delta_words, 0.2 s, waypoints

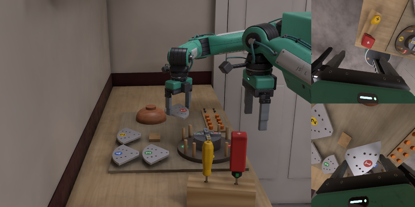R 80 499 1394, -2 100 0, 71 1 71, 100. L 256 358 923, 0 100 0, -6 0 100, 110. Base. Camera 635, -1 32 95, 100 2 0

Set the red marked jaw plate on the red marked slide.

R right 67 up 1 near 16 tipaway 0 close 8 L right 0 tipaway 0 B500500500
